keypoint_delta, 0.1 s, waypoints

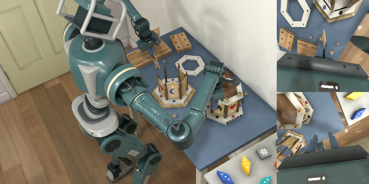R 183 1171 947, 0 100 0, 14 0 -99, 36. L -73 1256 1388, 17 98 6, -84 18 -52, 4. Base. Camera 1413, -9 74 66, 99 12 0

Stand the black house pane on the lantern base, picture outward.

R501500500498499500499499500 L498501486510498498505499486 B500500500
